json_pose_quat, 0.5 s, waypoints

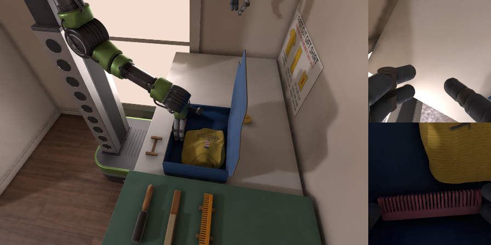R 434 -262 38, 0 -1 -100, 1 -100 1, 105, tips 0 -61 146, 12 62 147, -12 61 147. L 614 224 332, -14 -2 -99, 50 -87 -5, 30, tips 0 24 146, 12 -23 147, -12 -22 146. Base. Camera 551 -815 730, -12 64 -76, 99 17 -2
{"right": {"position": [0.434, -0.262, 0.038], "rotation": [0.004, 1.000, 0.003, 0.000], "gripper": 0.105, "thumb": [0.000, -0.061, 0.146], "index": [0.012, 0.062, 0.147], "middle": [-0.012, 0.061, 0.147]}, "left": {"position": [0.614, 0.224, 0.332], "rotation": [0.006, -0.964, -0.258, 0.070], "gripper": 0.030, "thumb": [0.000, 0.024, 0.146], "index": [0.012, -0.023, 0.147], "middle": [-0.012, -0.022, 0.146]}, "base": [0.000, 0.000, 0.000]}

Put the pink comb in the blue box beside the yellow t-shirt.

{"right": {"position": [0.433, -0.262, 0.022], "rotation": [0.005, 1.000, 0.003, 0.000], "gripper": 0.091, "thumb": [0.000, -0.055, 0.147], "index": [0.012, 0.058, 0.148], "middle": [-0.012, 0.056, 0.148]}, "left": {"thumb": [0.000, 0.024, 0.145], "index": [0.012, -0.023, 0.146], "middle": [-0.012, -0.023, 0.146]}}
